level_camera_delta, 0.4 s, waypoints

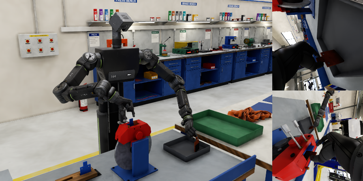R -41 456 1215, 37 83 -42, 77 -2 64, 24, tips 14 14 105, 14 64 106, 5 37 56, -8 35 50, -18 34 44. L 360 681 1411, 61 63 -49, 63 0 78, 8, tips 14 -25 104, 13 -54 105, 6 -37 53, -9 -36 47, -18 -35 43. Base. Camera 1526, 0 25 97, 100 2 0

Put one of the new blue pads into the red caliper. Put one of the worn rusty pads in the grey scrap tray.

R391497458487506491506t500495500i499504500m500500505r500499505l501499505 L458539533514500517492t501483494i502516494m500500500r500500500l500500500 B500500500
